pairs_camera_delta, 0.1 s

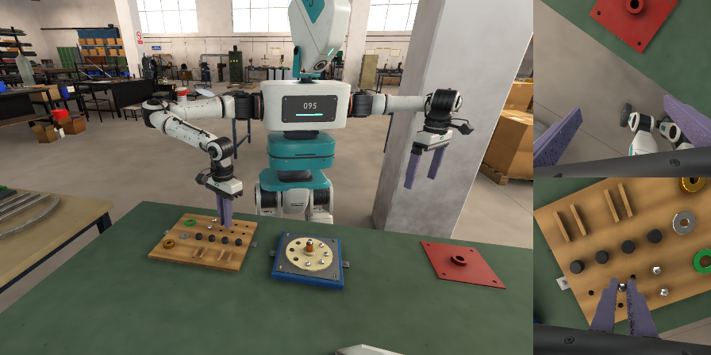R -136 150 846, -1 90 43, -75 -29 60, 15. L 517 8 852, 0 90 43, -85 23 -47, 128. Base. Camera 539, 1 -90 -43

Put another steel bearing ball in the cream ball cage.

R: position x=+48 y=+1 z=-14 rotation rx=+0.1 ry=-0.1 rz=+0.1 grip=-2 | L: position x=+0 y=+1 z=+0 rotation rx=+0.0 ry=+0.0 rz=+0.0 | base forward=+0 left=+0 turn_left=+0.0
